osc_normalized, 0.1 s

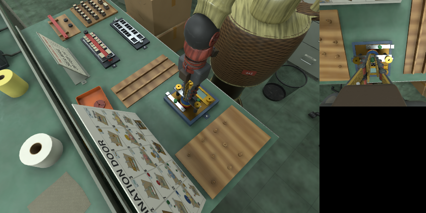R 435 -265 96, 0 -1 -100, -60 -80 1, 13. Base. Camera 784 -268 635, -44 -15 -88, -24 97 -4

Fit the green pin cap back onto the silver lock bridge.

[0.000, 0.000, 0.000, 0.000, 0.000, 0.000, 1.00, 0.000, 0.000, 0.000]
